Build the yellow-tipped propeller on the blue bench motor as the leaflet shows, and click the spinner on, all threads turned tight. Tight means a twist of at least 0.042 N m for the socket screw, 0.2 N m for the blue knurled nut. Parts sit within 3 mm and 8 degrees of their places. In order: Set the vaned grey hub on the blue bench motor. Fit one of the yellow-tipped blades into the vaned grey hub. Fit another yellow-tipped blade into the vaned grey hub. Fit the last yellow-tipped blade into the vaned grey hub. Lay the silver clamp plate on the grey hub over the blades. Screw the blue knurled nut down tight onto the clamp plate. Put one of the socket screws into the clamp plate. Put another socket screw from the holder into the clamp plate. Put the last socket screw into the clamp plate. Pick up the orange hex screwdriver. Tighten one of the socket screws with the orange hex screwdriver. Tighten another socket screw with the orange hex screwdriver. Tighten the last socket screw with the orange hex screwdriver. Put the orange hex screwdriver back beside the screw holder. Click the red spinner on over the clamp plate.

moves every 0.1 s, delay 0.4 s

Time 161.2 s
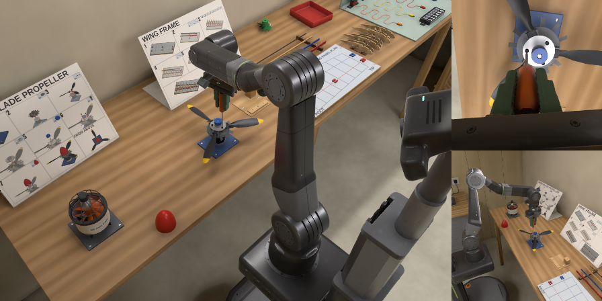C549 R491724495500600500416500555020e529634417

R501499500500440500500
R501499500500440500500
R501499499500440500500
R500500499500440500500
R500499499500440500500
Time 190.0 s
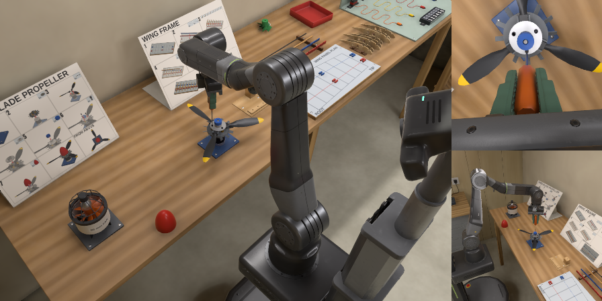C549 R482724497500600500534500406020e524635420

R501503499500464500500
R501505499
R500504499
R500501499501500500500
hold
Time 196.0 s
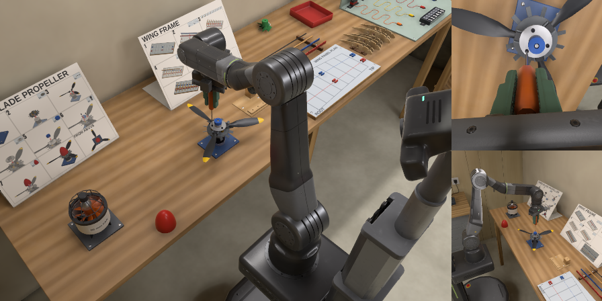C549 R482724497500600500595500468020e524635421

R501501500500500500500
hold
R500501499500504500500
R501501499500525500500
R501501499500548500500
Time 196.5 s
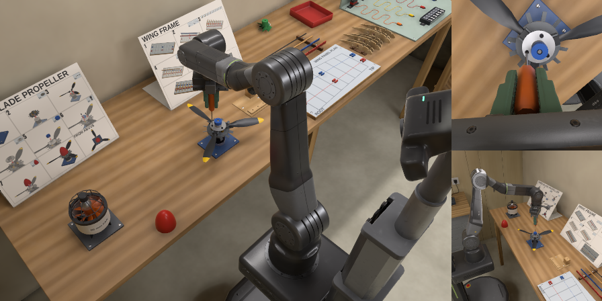C549 R482725497500600500600500499020e524636421

R501501499500559500500
R501501499500561500500
R501501499500561500500
R501501499500561500500
R501501499500561500500
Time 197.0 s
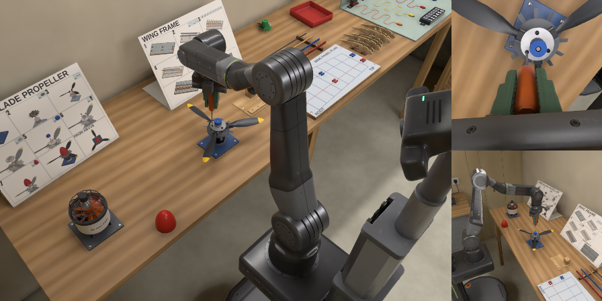C549 R482725497500600500594500465020e524636421

R500501499500561500500
R500501499500561500500
R500501499500561500500
R500501499500561501500
R500501499500562501500
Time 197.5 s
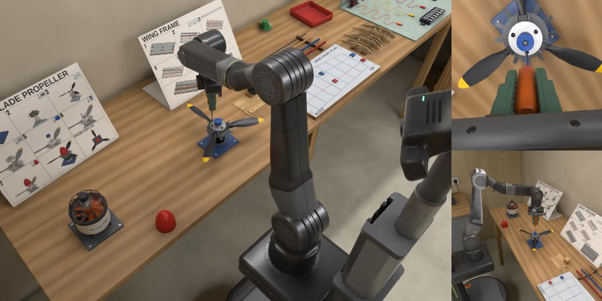C549 R482725497500600501522501402020e524635421

R500501499500562501500
R500501499500561501500
R500501499500561501500
R500501500499561501500
R500501500499561500500
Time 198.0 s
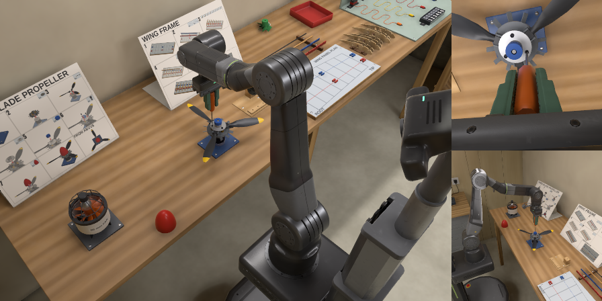C549 R482725497500600501415500447020e524635420

R500501500500561500500
R500501499500561500500
R500501499500561501500
R500501500500561501500
R500501500500561500500
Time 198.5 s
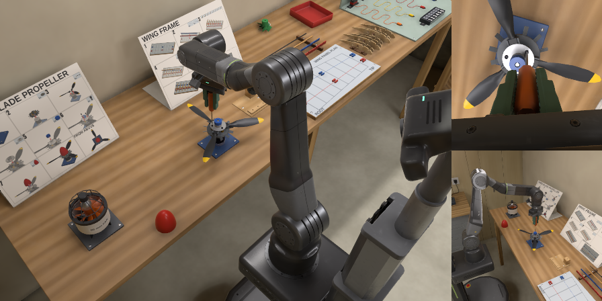C549 R482725497500600500415500552020e524636421

R500501500500561500500
R500501500500557500500
R501498499500537501500
R501495499501510501500
R500494499501478500500
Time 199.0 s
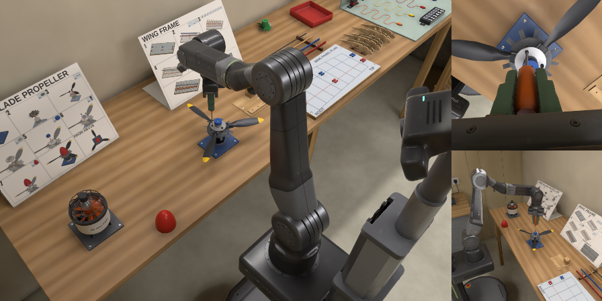C549 R482725497500600500498500600020e524636421

R500497499500453500500
R500500499500442500500
R501499499500441500500
R501499499500440500500
R501499499500440500500
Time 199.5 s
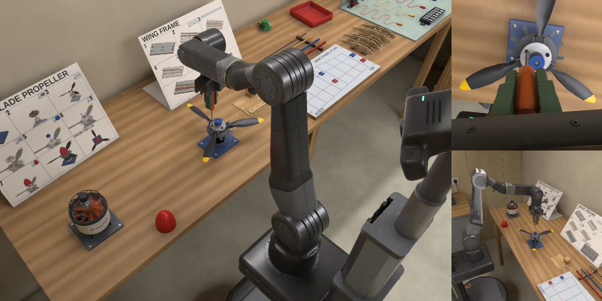C549 R482724497500600501547500588020e524635420

R501499499500440500500
R501499498501440500500
R501500499501440500500
R501499499500440500500
R501499499500440499500
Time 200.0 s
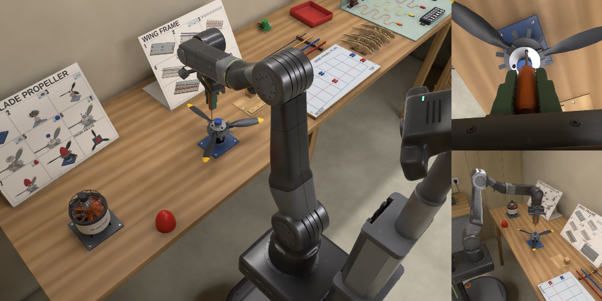C549 R482724497500600500453500588020e524635421

R501499499500440500500
R500500499500440500500
R501500500500440500500
R501499500501440500500
R501499500501440500500
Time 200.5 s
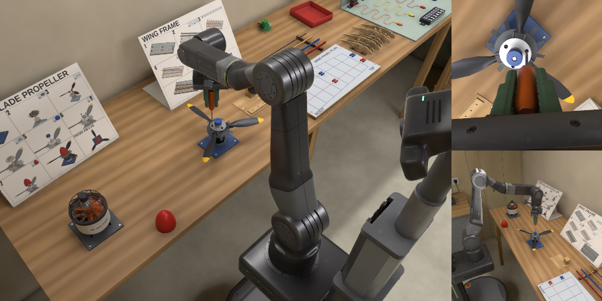C549 R482724497500600500401500486020e524635420

R500499499500440500500
R500500499500440500500
R501499500501440500500
R501499500501440500500
R500499499500440500500
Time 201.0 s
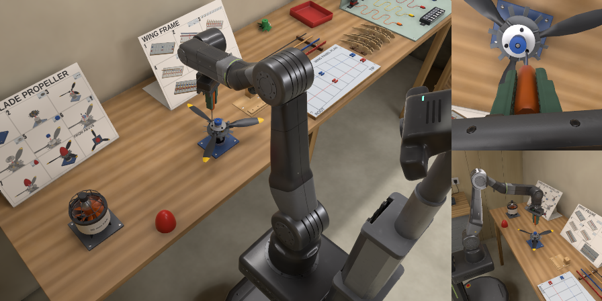C549 R482724497500600500469500405020e524635420

R500500499500439500500
R500499499500439500500
R500500499501444500500
R500503499501465500500
R501505499500487500500
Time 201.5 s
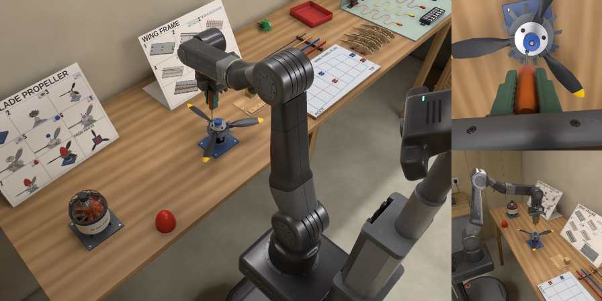C549 R482724498500600500563500422020e524635421

hold
hold
hold
R500501499500525500500
R501501499500550500500
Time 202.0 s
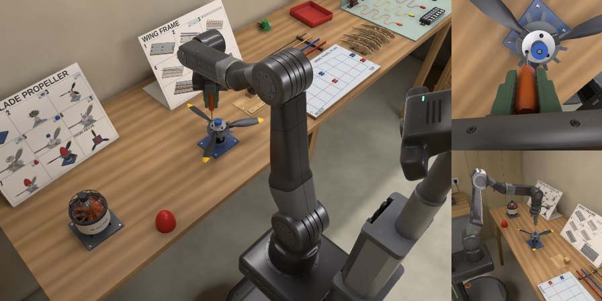C549 R482725497500600500600500499020e524636421

R501501499500560500500
R501501499500561500500
R501501499500561500500
R501501499500561500500
R501501499500561500500
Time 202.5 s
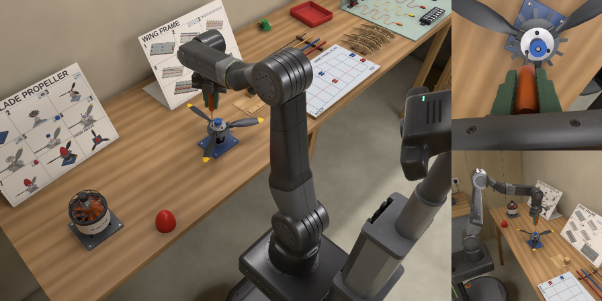C549 R482725497500600500594500465020e524636421

R500501499500561500500
R500501499500561500500
R500501499500561500500
R501501499500561501500
R501501499500562501500
